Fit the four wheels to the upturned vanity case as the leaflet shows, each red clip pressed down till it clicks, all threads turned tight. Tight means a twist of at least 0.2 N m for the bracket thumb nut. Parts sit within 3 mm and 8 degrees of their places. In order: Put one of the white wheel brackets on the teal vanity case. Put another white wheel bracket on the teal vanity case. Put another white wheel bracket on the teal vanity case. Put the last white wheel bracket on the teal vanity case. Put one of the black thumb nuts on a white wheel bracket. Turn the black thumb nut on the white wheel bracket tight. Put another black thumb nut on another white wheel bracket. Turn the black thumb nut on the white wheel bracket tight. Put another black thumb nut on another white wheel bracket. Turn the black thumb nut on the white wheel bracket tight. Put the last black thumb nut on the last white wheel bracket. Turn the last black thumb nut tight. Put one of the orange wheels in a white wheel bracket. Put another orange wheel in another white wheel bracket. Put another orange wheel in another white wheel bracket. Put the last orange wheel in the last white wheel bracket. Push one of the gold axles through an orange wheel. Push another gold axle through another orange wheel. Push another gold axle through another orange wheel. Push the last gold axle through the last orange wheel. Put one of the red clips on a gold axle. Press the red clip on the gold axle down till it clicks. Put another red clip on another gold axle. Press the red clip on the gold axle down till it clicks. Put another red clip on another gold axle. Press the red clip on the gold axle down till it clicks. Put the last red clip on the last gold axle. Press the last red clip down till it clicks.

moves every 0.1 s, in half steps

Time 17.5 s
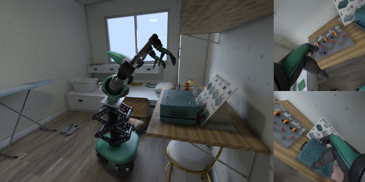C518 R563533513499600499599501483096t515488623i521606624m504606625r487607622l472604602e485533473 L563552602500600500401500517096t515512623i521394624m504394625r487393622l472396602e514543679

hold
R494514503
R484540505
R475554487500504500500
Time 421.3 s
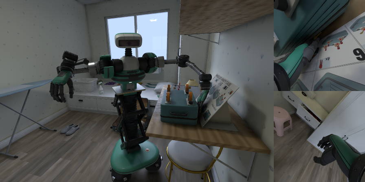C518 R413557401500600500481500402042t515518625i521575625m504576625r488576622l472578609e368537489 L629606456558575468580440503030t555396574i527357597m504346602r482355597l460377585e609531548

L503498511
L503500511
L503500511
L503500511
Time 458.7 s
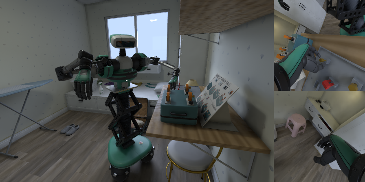C518 R439557407500600500508500400042t515518625i521575625m504576625r488576622l472578609e371537479 L593605564517597480577500564012t515472624i516433625m507456575r490460566l478461559e560536652

Lt500496500i500502500
Lt500496500i500503500
hold
Lt500496500
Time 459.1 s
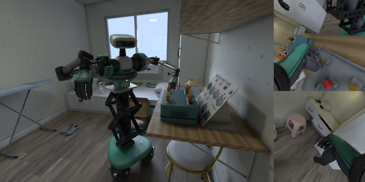C518 R439557407500600500508500400042t515518625i521575625m504576625r488576622l472578609e371537479 L593605564517597480577500564006t515467624i516436625m507456575r490460566l478461559e560536652

Lt500496500i500503500
hold
Lt500496500i500503501
Lt500499500i500499500
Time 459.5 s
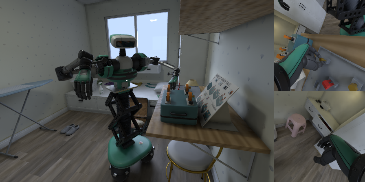C518 R439557407500600500508500400042t515518625i521575625m504576625r488576622l472578609e371537479 L593605564517597480577500564002t515464625i516438625m507456575r490460566l478461559e560536652

Lt500495498i500504498m500500498r500500499
Lt500494498i500505498m500500497r500500497l501500497
L500500500m500500497
Li501505499m500500497r500500497
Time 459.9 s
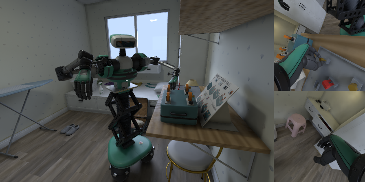C518 R439557407500600500508500400042t515518625i521575625m504576625r488576622l472578609e371537479 L593605564517597480577500564001t515463624i515439625m507456572r490460563l479461557e560536652

Lm500500497r500500497l500500498
Lt501494498m500500497l500500498
L500496500t501493498i501506498m500500497r500500497l500499498
L500474500m500500497l501499498
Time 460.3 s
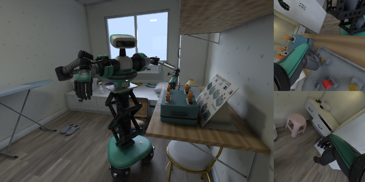C518 R439557407500600500508500400042t515518625i521575625m504576625r488576622l472578609e371537479 L593605564517597481577500564001t515463624i516439625m507456568r490460560l479460555e560536652

L500448500m500500497r500499498l500499498
L496426498500502496500m500500497r500499498l500499498
L493412492503506490500i501507498m500500497r500499498e494504506
L488406484507510483500t501492497i501508498l500499499e502506496
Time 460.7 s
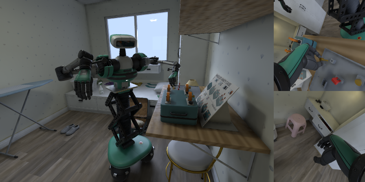C518 R439556407500600500508500400042t515518625i521575625m504576625r488576622l472578609e371537479 L593590563520596481578497563000t515463624i516439625m507456565r490459558l478459552e558536654

L482406474509514475500t501490497i501509498m500499498r500499499l500499499
L477414462509516471500t501489496i501511497
L471422452510516469500t501488496i502512496r499499499
L465432442511518467500i502513496r499499499
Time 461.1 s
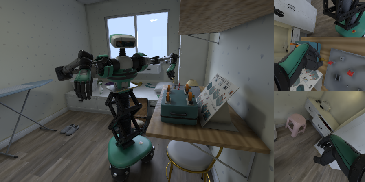C518 R439557407500600500508500400042t515518625i521575625m504576625r488576622l472578609e371537479 L589571556537591484582476553000t516462624i516439625m507455563r490458557l478458551e563535650

L460442435510518469500t501487496
L457454429508518468500
L455464423508518468500
L453474420508518468500
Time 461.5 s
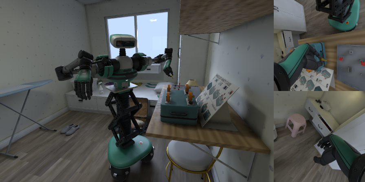C518 R439557407500600500508500400042t515518625i521575625m504576625r488576622l472578609e371537479 L580560540556581484579453539000t516462624i515439625m507455563r490457556l478458551e576530635

L451482419508518468500
L450488416510518469500e541460383
L450494416510518469500
L450500416508518468500
